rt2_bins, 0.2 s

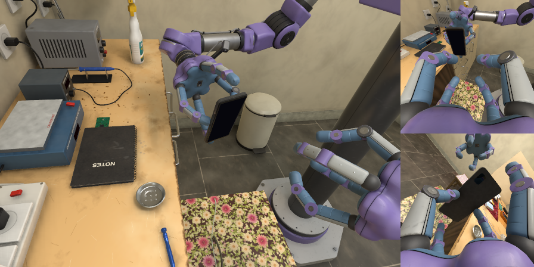R 600 -127 912, 7 97 -24, 100 -8 -2, 56, tips 0 -38 178, 115 0 177, 0 38 178, -115 0 177. L 553 95 949, 0 -96 -28, -71 -20 68, 68, tips 0 44 179, 43 0 179, 0 -44 179, -43 0 179. Camera 903 209 1264, -44 -58 -68, -84 54 8

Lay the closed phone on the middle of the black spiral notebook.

0 146 107 128 84 129 120 201 128 128 128 128 128 128 128 128 128 128 128 128 128 141 132 128 128 128 166 128 128 128 128 128 128 128 128 128 128 128 128
